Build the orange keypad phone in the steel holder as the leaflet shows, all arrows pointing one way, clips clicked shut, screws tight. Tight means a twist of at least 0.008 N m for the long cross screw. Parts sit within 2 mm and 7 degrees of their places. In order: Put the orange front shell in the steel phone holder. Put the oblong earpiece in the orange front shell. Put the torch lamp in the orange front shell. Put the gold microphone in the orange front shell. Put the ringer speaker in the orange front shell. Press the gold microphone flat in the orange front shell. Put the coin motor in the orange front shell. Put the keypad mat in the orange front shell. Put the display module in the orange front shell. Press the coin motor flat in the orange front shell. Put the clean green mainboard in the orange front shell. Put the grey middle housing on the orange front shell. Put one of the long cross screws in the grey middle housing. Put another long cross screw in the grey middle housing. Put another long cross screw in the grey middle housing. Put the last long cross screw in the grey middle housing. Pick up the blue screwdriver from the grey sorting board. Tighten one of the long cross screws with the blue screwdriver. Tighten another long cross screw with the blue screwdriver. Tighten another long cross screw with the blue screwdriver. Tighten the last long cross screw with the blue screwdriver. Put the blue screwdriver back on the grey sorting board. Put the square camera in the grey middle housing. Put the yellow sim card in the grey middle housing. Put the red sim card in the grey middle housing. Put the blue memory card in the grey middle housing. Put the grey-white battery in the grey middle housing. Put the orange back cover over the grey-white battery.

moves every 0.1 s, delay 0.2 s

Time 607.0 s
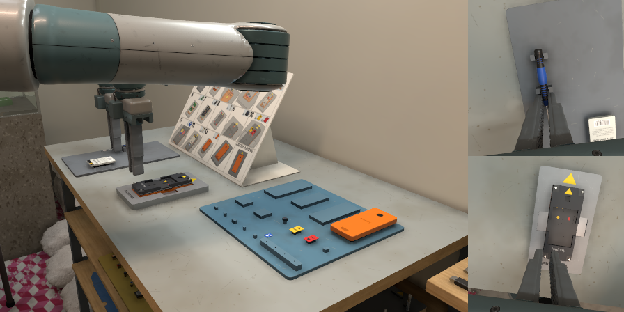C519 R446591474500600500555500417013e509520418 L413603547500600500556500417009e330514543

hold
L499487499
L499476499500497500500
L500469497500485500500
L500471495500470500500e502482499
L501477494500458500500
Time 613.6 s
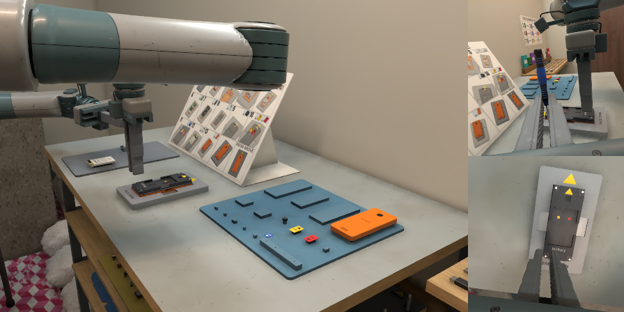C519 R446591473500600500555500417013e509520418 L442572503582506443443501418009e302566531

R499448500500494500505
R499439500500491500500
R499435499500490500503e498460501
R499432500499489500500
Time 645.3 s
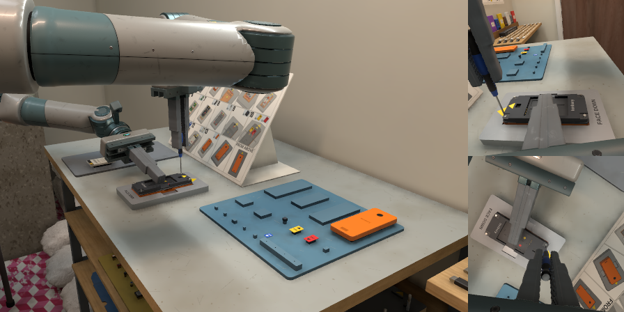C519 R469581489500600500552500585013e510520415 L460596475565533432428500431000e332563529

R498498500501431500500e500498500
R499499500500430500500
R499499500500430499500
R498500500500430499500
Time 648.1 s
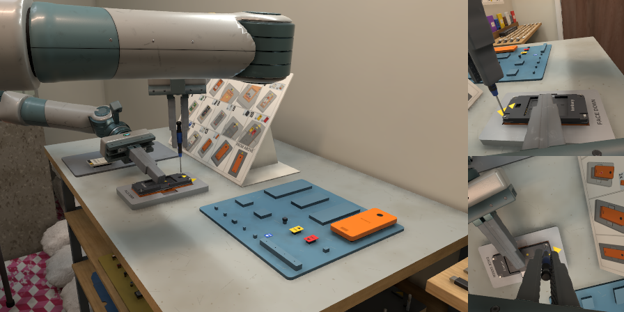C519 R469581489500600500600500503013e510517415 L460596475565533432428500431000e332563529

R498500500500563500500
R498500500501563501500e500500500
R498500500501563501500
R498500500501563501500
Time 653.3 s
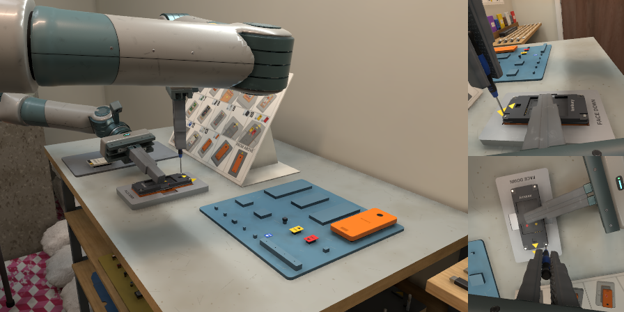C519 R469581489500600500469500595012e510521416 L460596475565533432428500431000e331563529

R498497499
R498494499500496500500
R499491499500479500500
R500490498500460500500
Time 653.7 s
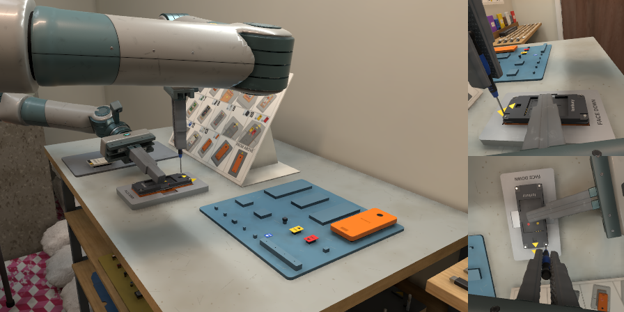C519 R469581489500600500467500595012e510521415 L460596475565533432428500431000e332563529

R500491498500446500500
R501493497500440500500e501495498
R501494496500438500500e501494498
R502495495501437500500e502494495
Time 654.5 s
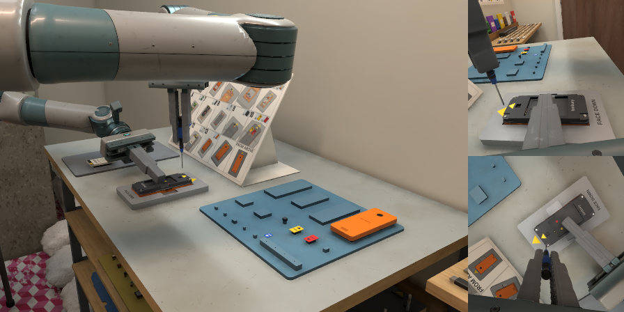C519 R470577487500600501400500500012e511517413 L460596475565533432428500431000e331563529

R501499494500436500500
R502498494500437500500
R502499494500437500500e501498496
R502499495500437499500e501496497
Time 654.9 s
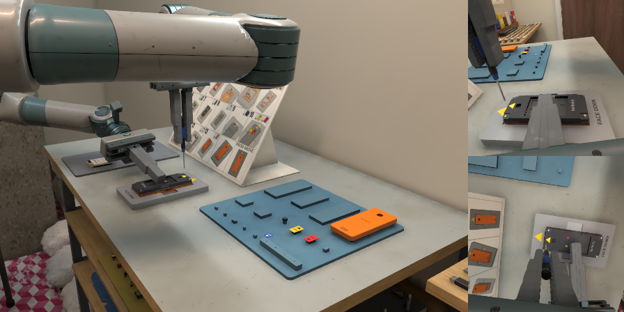C519 R471577486500600501429501430012e512518410 L460596475565533432428500431000e331563529

R501499495500437499500
R501499495500437499500
R502498495499437500500
R502499494499437500500
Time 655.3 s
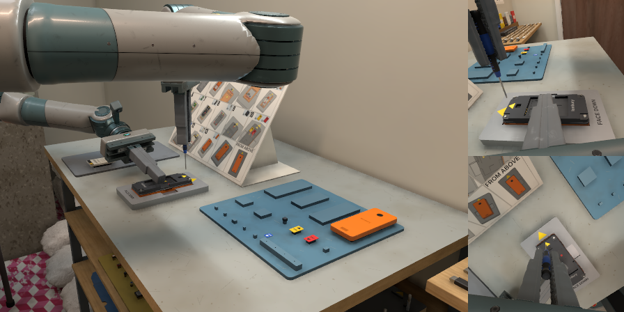C519 R472577484500600501497501400012e513517408 L460596475565533432428500431000e331563530

R502499494500437499500
R502500494500436499500e501499496
R502500495500436499500e501497497
R502501495500438499500
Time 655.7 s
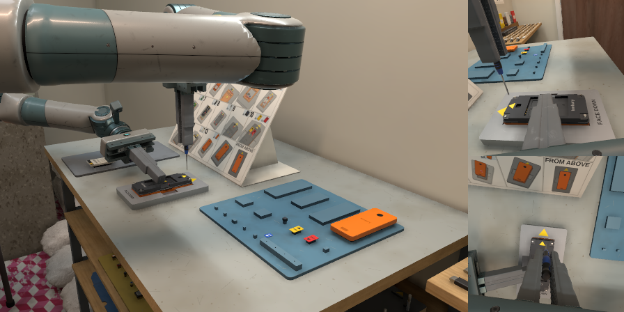C519 R473577482499600500560501420012e513517407 L460596475565533432428500431000e331563530

R502503495500444500500
R502504495500452500500
R501504496500469500500
hold
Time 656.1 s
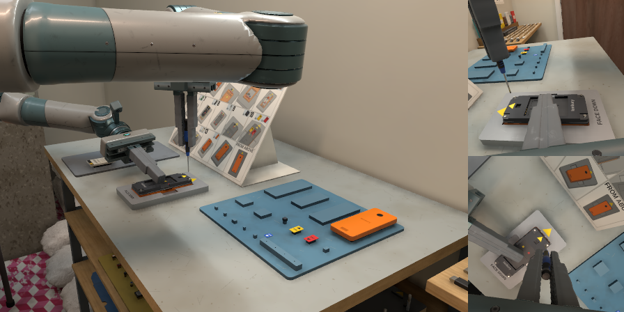C519 R475577481500600501598500483012e513517405 L460596475565533432428500431000e331563529

hold
hold
hold
R499501499500488500500
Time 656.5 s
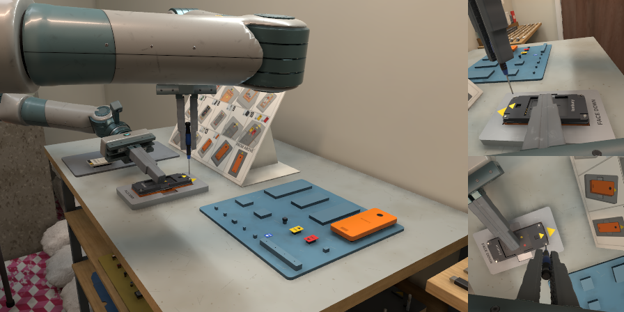C519 R475579480500600500600500510012e514517404 L460596475565533432428500431000e331563529

R499504499500481500500
R499506499500502500500
R498505499500534499500
R498503500500559500500e499501503
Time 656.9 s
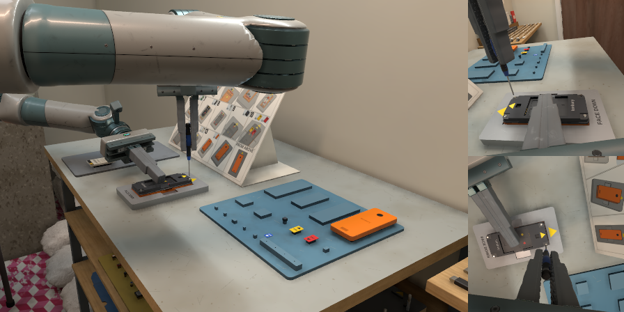C519 R475580479499600500598500521012e514518404 L460596475565533432428500431000e331563529

R497501500500568500500
R498501500500570500500
R498501500500570500500
R498501500500570501500
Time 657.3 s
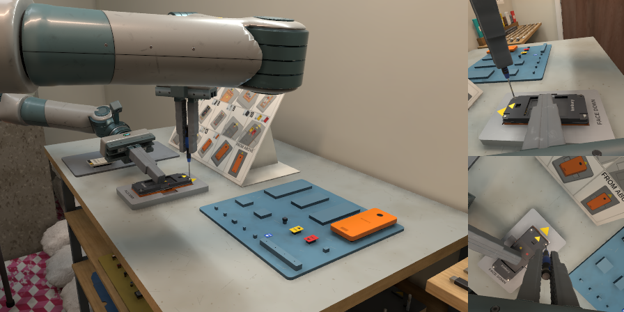C519 R475581479500600500586500448012e514518404 L460596475565534432428500431000e332563529

R498501501500570501500
R498501501500570500500e500502501
R498501501500570500500
R498501500501570500500
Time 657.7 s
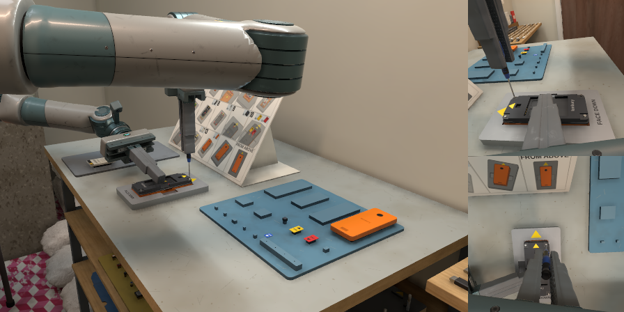C519 R475581480500600500529500404012e513519404 L460596475565533432428500431000e332563529

R499501500501571500500
R499501500501571500500
R499501501500570500500e500502501
R499501501500570500500
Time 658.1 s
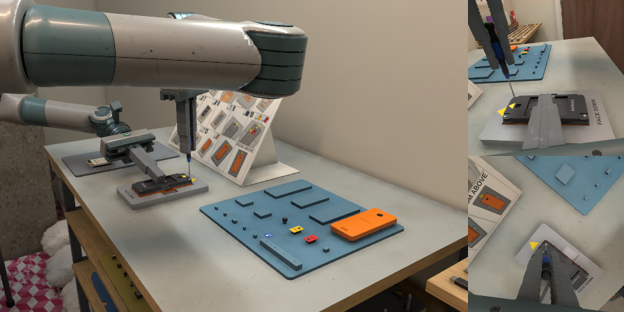C519 R475581480500600500447500415012e513520405 L460596475565533432428500431000e332563529

R499501500501570500500
R499501500501570500500
R499501500501570500500e500501500
R499501500501571500500
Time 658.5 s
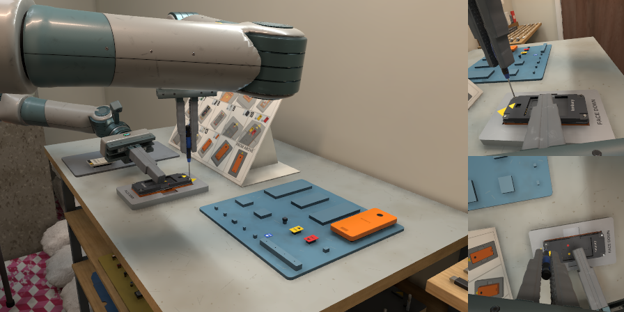C519 R475581480500600500401500484012e513520405 L460596475565533432428500431000e332563529

R499501500500571500500
R499501499501570500500
R499501499501570500500
R499501499501570500500
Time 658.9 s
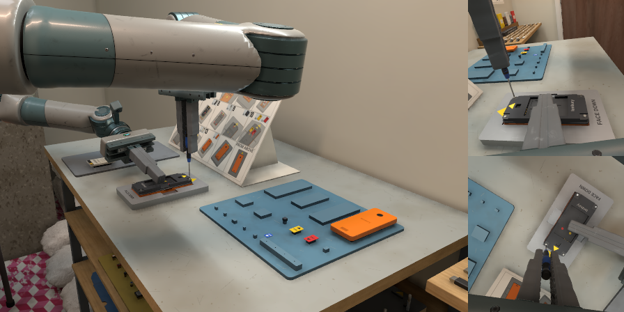C519 R475581480500600500423500564012e513521405 L460596475565533432428500431000e332563529

R499501499500570500500e500503500
R498501499500570501500
R498501499500571500500
R498501499500570500500
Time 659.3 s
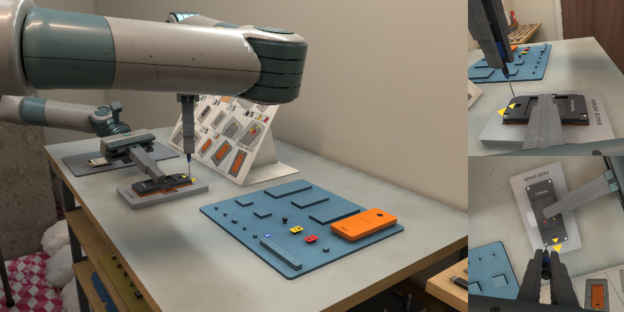C519 R476581480500600500507500600012e513522404 L460596475565533432428500431000e331563529

R498501499500554500500
hold
R498501500500511500500
hold
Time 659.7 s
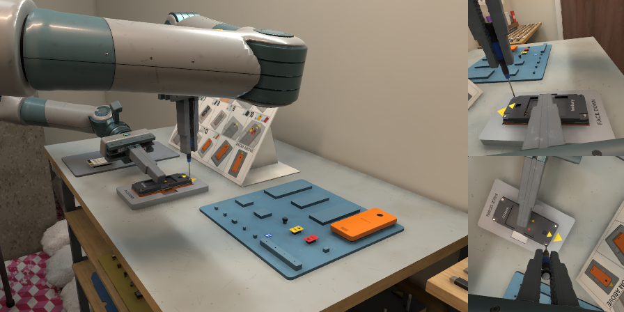C519 R475581480500600500567500574012e513523404 L460596475565533432428500431000e331563529

hold
R499497500501477500500e500497500
R499494500501453500500
R499493500500435500500
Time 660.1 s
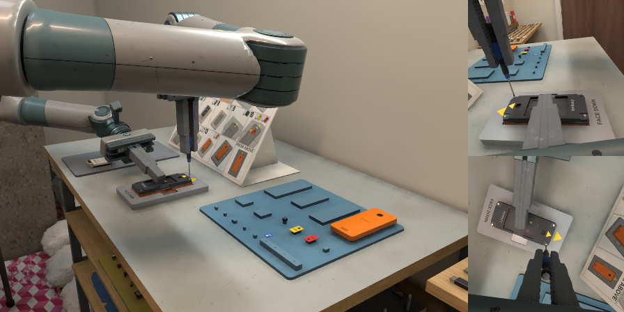C519 R475581480500600500565500576012e513523404 L460596475565533432428500431000e331563529

R499495500500431500500
R498497501500431500500e500497502
R498499501500431500500
R498499500500430500500
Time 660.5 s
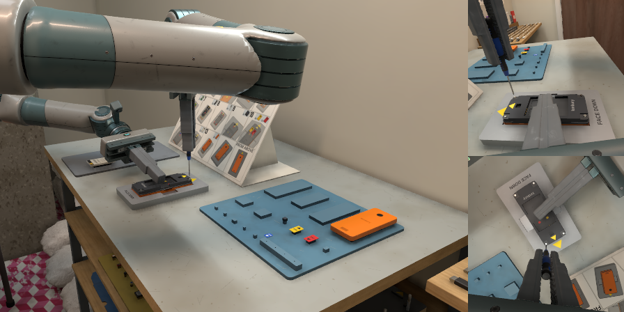C519 R476579480500600500500500600012e513522404 L460596475565533432428500431000e331562529

R498499500500430500500
R498499500500430500500
R498499500500430499500e500497502
R498499500500430499500
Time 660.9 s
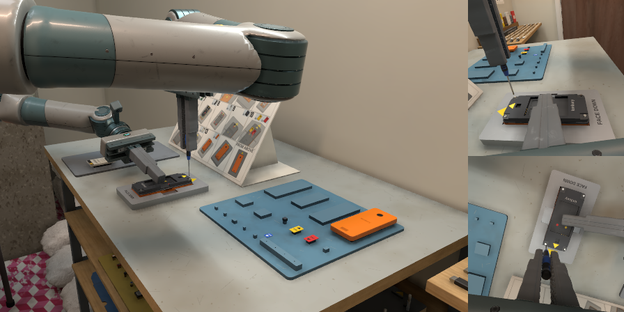C519 R475579480500600500419500558012e513521405 L460596475565533432428500431000e331562529

R498498500501430500500
R498498500500431500500
R498499499500431500500
R498499499500430500500
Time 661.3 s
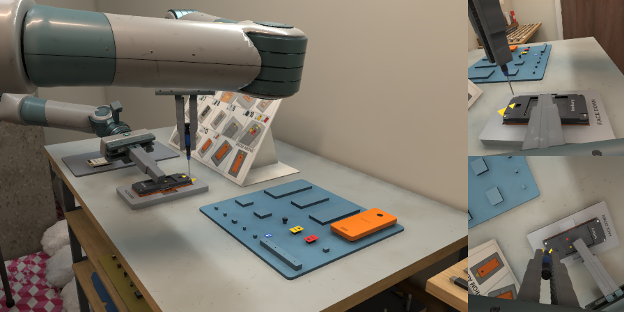C519 R475579480500600500403500477012e513520405 L460596475565533432428500431000e331563529

R498499499500430500500e500497501
R498499499500430500500
R499499499500430500500
R499499499500430500500
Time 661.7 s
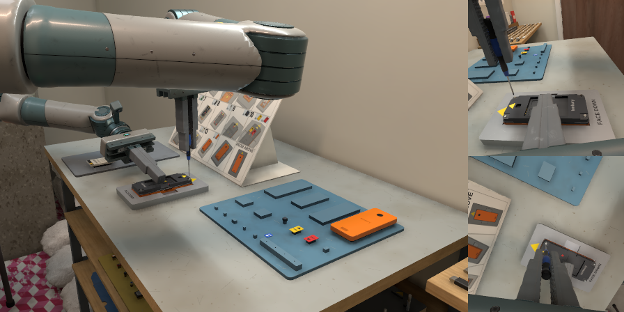C519 R475579480500600500453500412012e513519405 L460596475565533432428500431000e331563529

R499499499500430500500
R499499498500431499500e500498501
R499499498500431499500
R499498499500430499500
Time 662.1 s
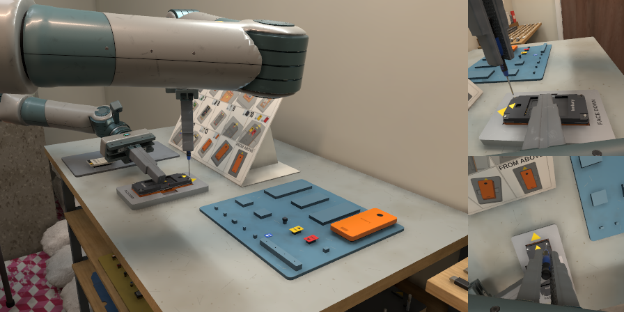C519 R475579480499600500525501403012e513520404 L460596475565533432428500431000e331563529

R499498499500430500500
R499499499500430500500
R499501499500430499500e500497501
R500502500500432499500
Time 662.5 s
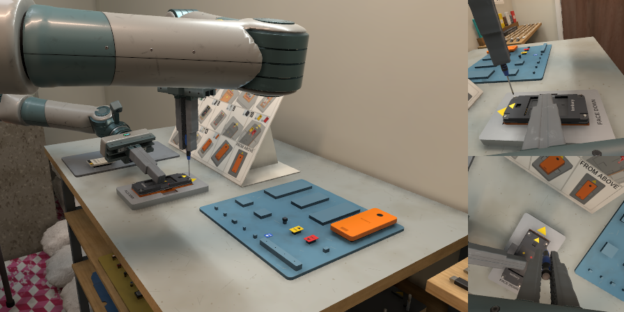C519 R475579479499600500593501464012e514519404 L460596475565533432428500431000e331563529

R499503500500464499500
R498504500500510500500
R498503500500548500500
R498501500500565500500
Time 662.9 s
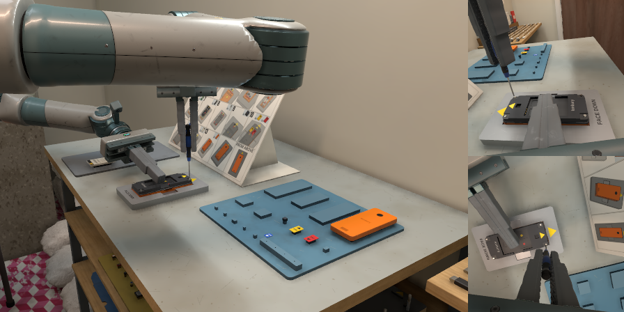C519 R475581479500600500599500511012e514519404 L460596475565533432428500431000e331563529

R498501500500569500500
R498501500500570500500
R498501500500570501500e500501500
R498501500501571501500
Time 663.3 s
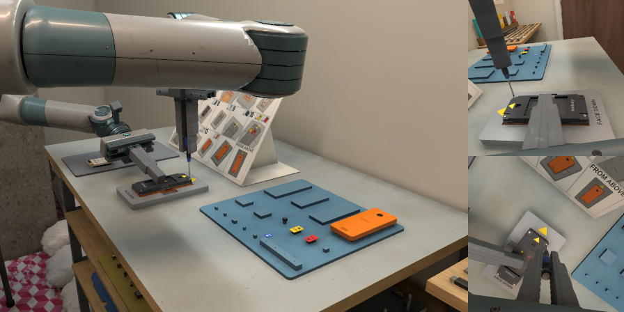C519 R475581480501600500578500437012e513520405 L460596475565533432428500431000e332563529

R498501500501571501500
R498501500500571500500
R498501500500570501500
R498501500500570501500
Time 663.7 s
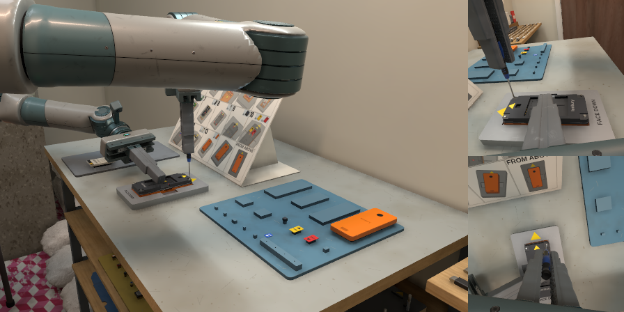C519 R475581480500600501504501400012e513520404 L460596475565533432428500431000e332563529

R498501500500571501500e500503500
R499501500500571501500
R499501500500571500500
R499501500500570500500
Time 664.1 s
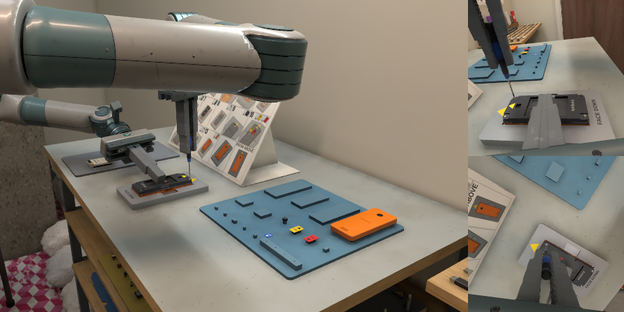C519 R475581480500600500427500431012e513521405 L460596475565533432428500431000e331563529

R499501500500570500500e500503500
R499501500501571500500
R499501500501571500500
R499501500501571500500
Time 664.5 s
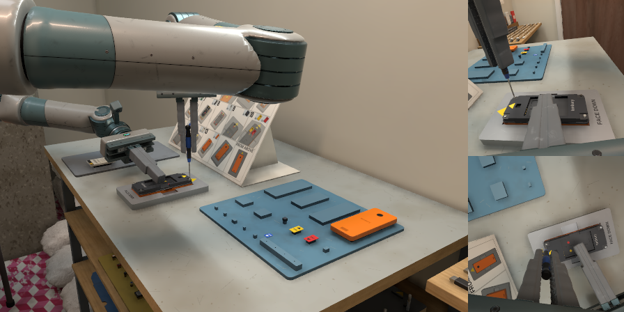C519 R475581480500600500400500509012e513522405 L460596475565534432428500431000e332563529

R499500499500570500500e500502500
R499500499500570500500
R499500499500570500500
R499500499500556500500
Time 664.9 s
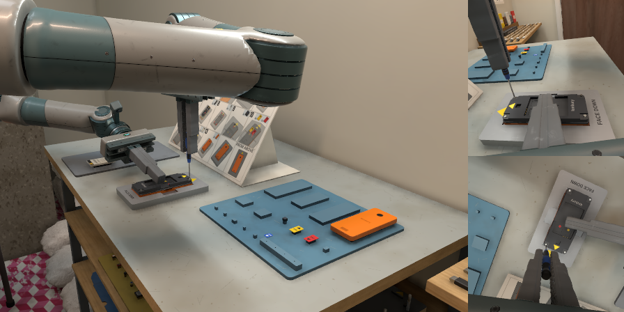C519 R476581480500600500433500574012e513523405 L460596475565533432428500431000e332563529

R498500500500533500500
R498500500
hold
hold
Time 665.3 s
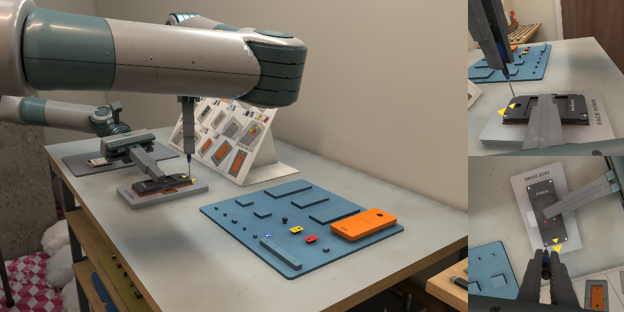C519 R476581480500600500486500599012e513523404 L460596475565533432428500431000e331563529

R498500500501503500500
R498500499501523500500
R498500499501546500500
R498500499500562500500e500500501
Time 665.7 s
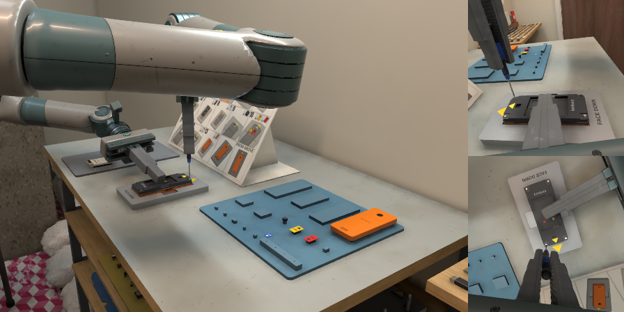C519 R476581480500600500490500600012e513523405 L460596475565533432428500431000e331563529

R498500499500565501500
R498497500500532501500
R499494500500486500500
R499492501500449500500
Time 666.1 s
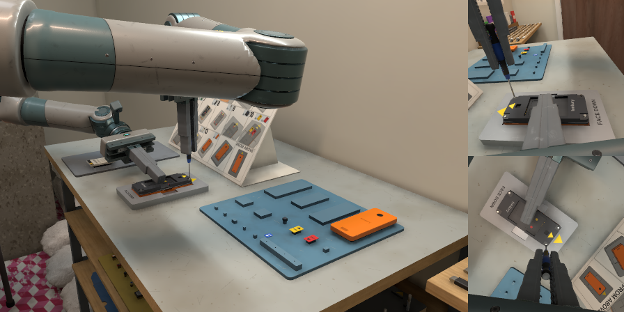C519 R476581480500600500558500581012e513523404 L460596475565533432428500431000e331563529

R499494500500434500500
R498497500500431500500
R498499500500431500500
R498499501501431500500e500497501
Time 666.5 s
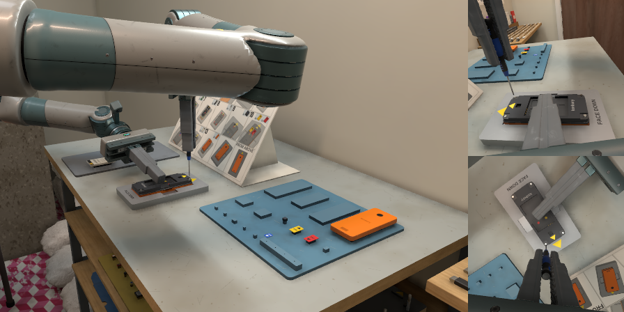C519 R476579480500600500494500600012e513523405 L460596475565533432428500431000e331563529

R499499501501430500500
R499498500501430500500
R498498500500430499500
R498499499500430499500
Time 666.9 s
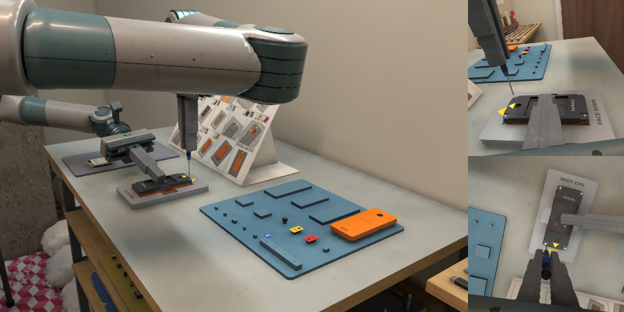C519 R475579480500600500421499561012e513522404 L460596475565533432428500431000e331563529

R498499500500430499500
R498499499500430500500e500497501
R498499499500431500500
R498499499500431500500
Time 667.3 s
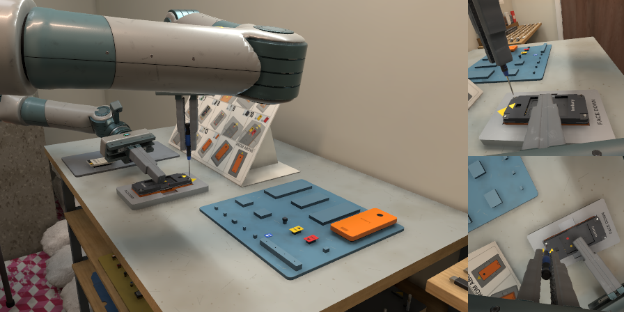C519 R475579480500600500402500481012e513521405 L460596475565533432428500431000e331563529

R498499499500430500500
R498499499500430500500
R498499499500430500500e500497501
R498499499500430499500
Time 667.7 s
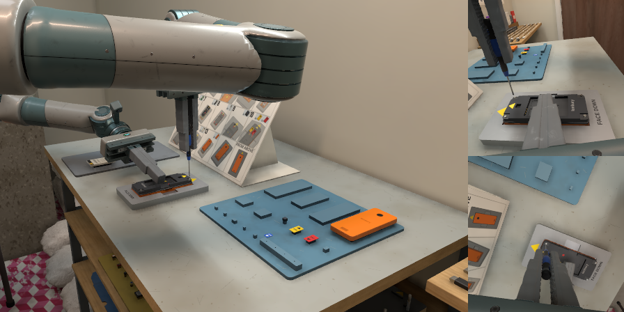C519 R475579480500600500440500420012e513521404 L460596475565533432428500431000e331563529

R499498499500430499500
R499498499500431499500
R499499499500431500500
R499499499500430500500
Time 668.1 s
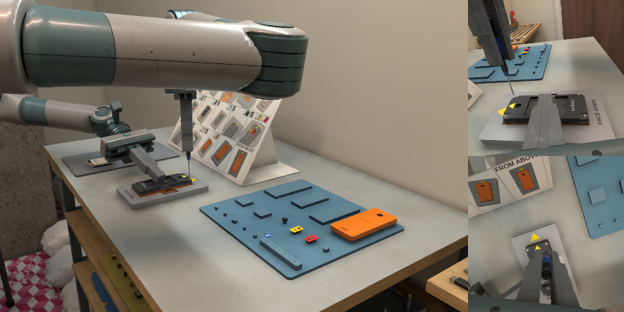C519 R475579480500600500531500405012e513520404 L460596475565533432428500431000e331563529

R499499499500430500500e500497501
R500499499500430499500
R500500499500430499500
R499502499500430499500
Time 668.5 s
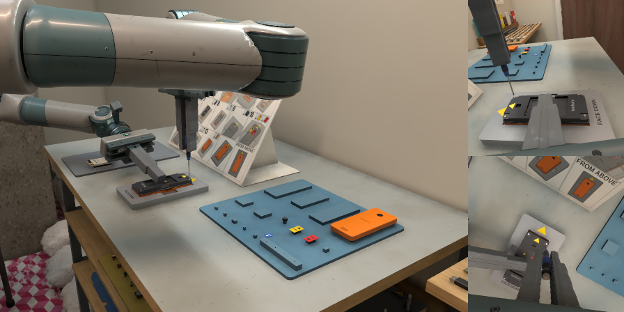C519 R475579480500600501592501460012e514519404 L460596475565533432428500431000e331563529

R499503500500456500500
R499504500500501500500
R498503500500542500500
R498502500500562500500e499502503
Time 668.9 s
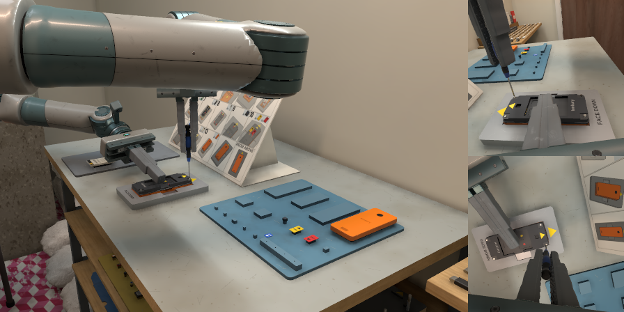C519 R475581480500600500599500514012e514520404 L460596475565533432428500431000e331563529

R498502500500569500500
R498502500500570500500
R498502500500571500500
R498502500500570501500
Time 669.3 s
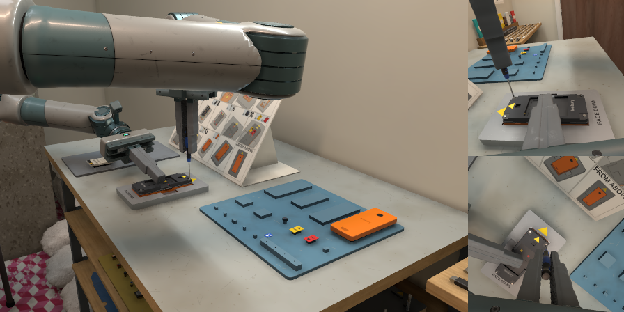C519 R475581480500600500580500440012e513520404 L460596475565533432428500431000e332563529

R498502500500571501500e500502500
R498502500500571501500
R498502500500571500500
R498502500500570500500
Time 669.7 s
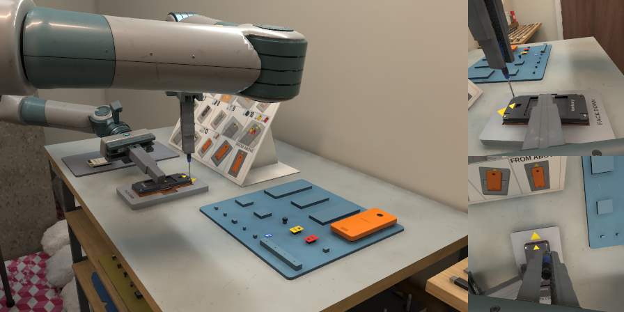C519 R475581480500600500508500400012e513521404 L460596475565534432428500431000e332563529

R498501501501570500500
R498501501501570500500
R498502501501571500500e500503500
R499502500501571501500
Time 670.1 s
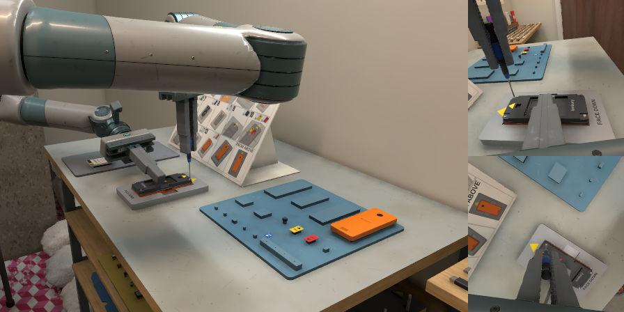C519 R475581480500600500431500428012e513522405 L460596475565533432428500431000e332563529

R499502500501571501500
R499502500501570500500
R499502500500570500500
R498501500500556500500
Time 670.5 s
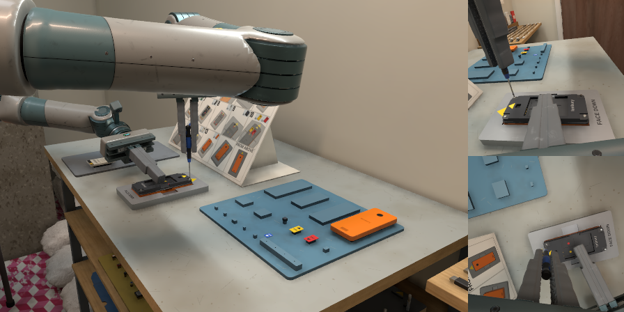C519 R475581480500600500400500505012e513523405 L460596475565534432428500431000e332563529

R498501500501533500500
R498501500501513500500
hold
hold
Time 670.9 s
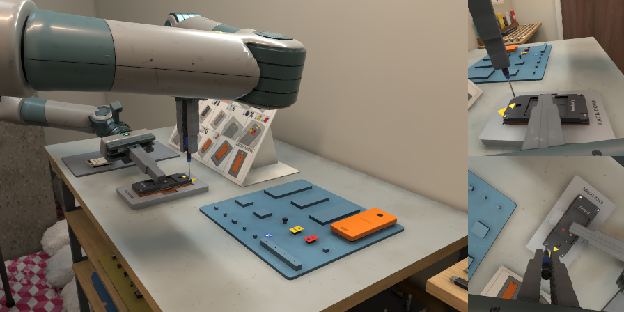C519 R475581480500600500414500551012e513524405 L460596475565533432428500431000e332563529

R498501500500505500500
R499501500500524500500e500499501
R499501500500546500500
R499501499501562500500
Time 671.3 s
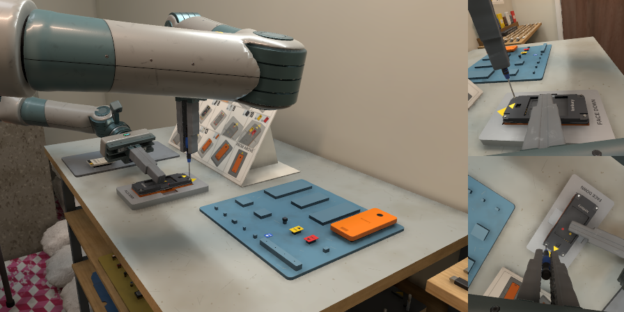C519 R475581480500600500419500559012e513524405 L460596475565533432428500431000e331563529

R499501499501569500500
R498501499500570500500
R498501499500571500500e499502502
R498501500500571500500
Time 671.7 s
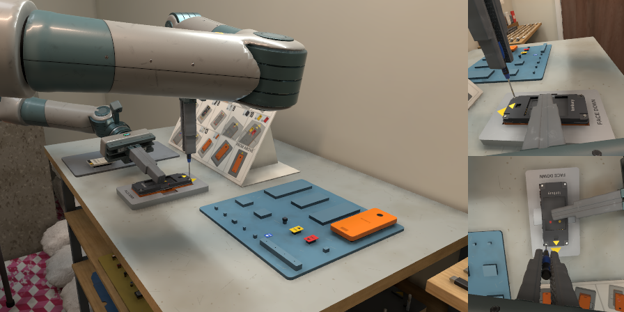C519 R476581480500600500484500599012e513524404 L460596475565534432428500431000e332563529

R498501499500570500500
R498499500500541500500
R498495500500496500500
R499494501500456500500
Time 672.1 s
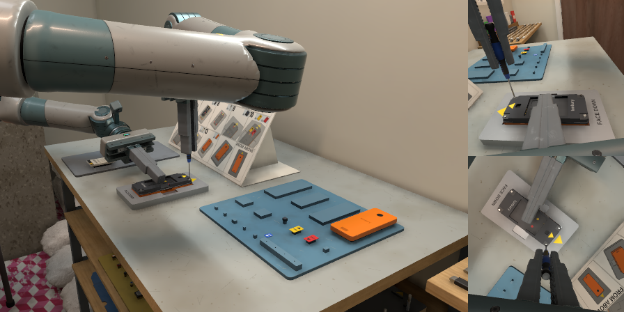C519 R476581480500600500557500582012e513525404 L460596475565533432428500431000e332563529

R499494500500437500500
R499496500500431500500e501495500
R498498500501430500500
R498498500501430500500
